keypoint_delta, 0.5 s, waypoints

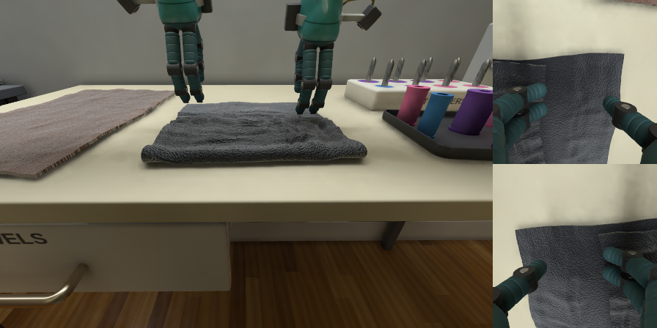R 103 82 394, 1 97 26, 1 26 -97, 59, tips 0 -39 146, 12 38 147, -12 38 147. L -89 61 390, 1 97 26, 0 -26 97, 59, tips 0 39 146, 12 -38 147, -12 -37 146. Base. Head 0 30. Camera 928, 0 50 87, 100 0 0

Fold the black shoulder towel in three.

R497486542500522447499491465t500508499i500493499m500493499 L492498542501521449501491466t500493499i500507499m500506499 B500500500 E500500
